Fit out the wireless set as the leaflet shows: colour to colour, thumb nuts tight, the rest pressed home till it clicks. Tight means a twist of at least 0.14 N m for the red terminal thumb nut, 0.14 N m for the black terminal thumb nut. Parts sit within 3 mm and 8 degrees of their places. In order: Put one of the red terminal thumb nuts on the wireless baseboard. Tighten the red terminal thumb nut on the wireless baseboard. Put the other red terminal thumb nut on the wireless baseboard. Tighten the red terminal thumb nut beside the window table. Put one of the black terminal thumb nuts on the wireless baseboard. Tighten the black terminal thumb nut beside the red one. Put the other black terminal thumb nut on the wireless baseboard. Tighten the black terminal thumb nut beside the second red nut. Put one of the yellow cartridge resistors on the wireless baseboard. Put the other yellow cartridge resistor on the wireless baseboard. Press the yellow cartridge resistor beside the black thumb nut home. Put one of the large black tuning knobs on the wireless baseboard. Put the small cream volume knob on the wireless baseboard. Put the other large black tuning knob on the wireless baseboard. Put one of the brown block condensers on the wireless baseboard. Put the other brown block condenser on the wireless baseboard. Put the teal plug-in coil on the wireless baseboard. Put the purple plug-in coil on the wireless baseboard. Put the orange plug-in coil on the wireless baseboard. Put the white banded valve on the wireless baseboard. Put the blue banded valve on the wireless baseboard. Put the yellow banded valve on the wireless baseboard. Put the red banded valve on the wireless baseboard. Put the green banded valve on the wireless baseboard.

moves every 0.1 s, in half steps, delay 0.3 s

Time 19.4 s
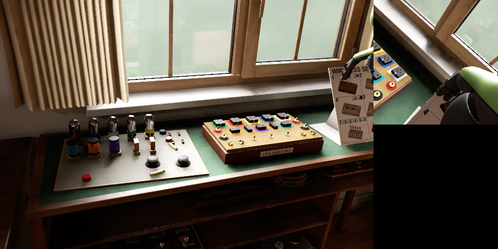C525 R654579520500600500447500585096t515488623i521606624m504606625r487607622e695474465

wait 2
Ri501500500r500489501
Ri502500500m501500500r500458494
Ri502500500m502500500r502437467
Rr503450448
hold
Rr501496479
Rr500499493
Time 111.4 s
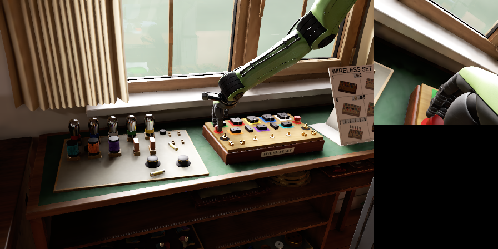C525 R531622511498600506498494600015t508532623i524559624m507566626r490543556e593532483

R504500499500502500500t504505499i500498500m500496499
Rt499499500i500501500m501501500
Rt499498500i500502500m500502500
R503498501t499497500i499503500m500503500
R503486501503500501500t500497500i499503500m500503500
R500470500506500498500t500497500i499503500
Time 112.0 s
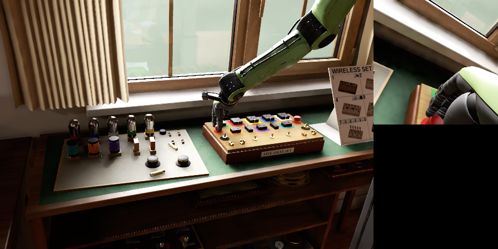C525 R531622511498600506499494600019t508530623i525560625m507568626r489543556e593532483

R489448502512498492500i500503500m500499500r500500501
R479430504516498487500t503498500i500503500m500498499r501498505
R468420506517500486500t505499500r501497506
R459418507517500486500t505497501i500504501m500501500r501498507
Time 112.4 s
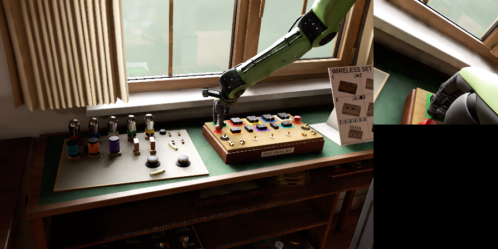C525 R532618512499600509499491600025t508527623i524564625m507571626r489543556e594530485

R449422509515502490500t504498501r500499505
R442426514513504494500i500503500r500500504
R434434517509504496500m499501500
R433442518504504499500
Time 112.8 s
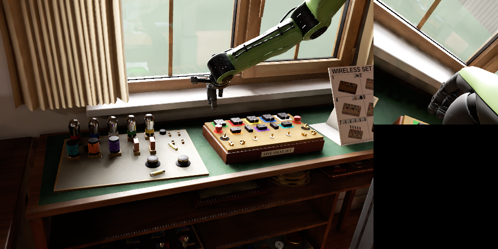C525 R525600514508597522497478597029t513524624i524568625m507570626r490540563e589527489

R442456517503504501500
R454468513501504502500
R474484507
R492494503
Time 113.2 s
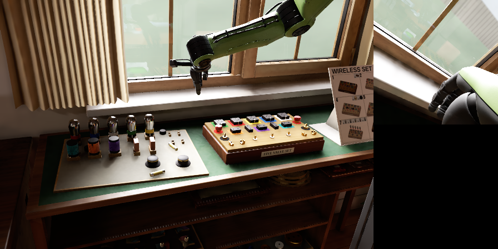C525 R510587517511596527500473596032t514523624i524570625m506571626r490540566e577525488

hold
hold
hold
hold
